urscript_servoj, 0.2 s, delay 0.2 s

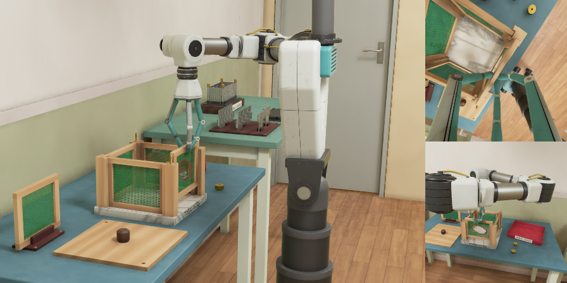R joints 88 65 -84 122 -91 93 61, 391 -223 957, 0 0 -100, -100 7 0, 5, tips 0 -13 198, 3 5 197, -4 5 197. Torso joints 355. Base. Camera -210 1549 1407, 28 -93 -22, -96 -29 2
servoj([1.5330, 1.1271, -1.4632, 2.1293, -1.5814, 1.6213, 1.0664])
rq_move(248)
set_thumb([0.000, -0.013, 0.198])
set_index([0.003, 0.005, 0.197])
set_middle([-0.004, 0.005, 0.197])
set_torso([0.355])
set_base([0.000, 0.000, 0.0000])

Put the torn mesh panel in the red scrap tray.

servoj([1.7066, 1.0951, -1.3814, 2.0823, -1.3957, 1.7898, 1.0762])
rq_move(200)
set_thumb([0.000, 0.016, 0.186])
set_index([-0.026, -0.015, 0.179])
set_middle([0.025, -0.014, 0.180])
set_torso([0.356])
